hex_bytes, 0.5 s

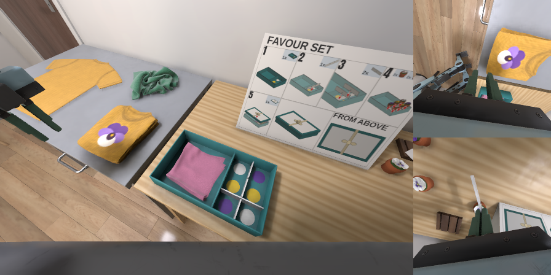R 548 330 178, 0 100 2, -100 0 -8, 2. L -357 261 213, 15 99 -7, 43 0 90, 20. Base. Head 0 53. Camera 431, 0 80 60, 100 0 0

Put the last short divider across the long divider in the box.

868DF780E7F3809479FFF800800800800800800D1E800800800800800
